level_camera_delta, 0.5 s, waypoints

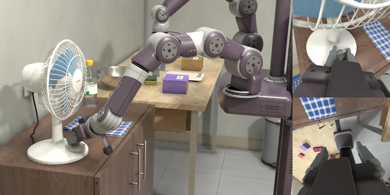R 57 419 1815, 0 100 0, 24 0 97, 94. L -237 589 1492, -59 55 59, 71 -1 71, 31. Camera 648, 0 28 96, 100 -1 0

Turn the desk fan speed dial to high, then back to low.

R500500500 L499501499500541501488
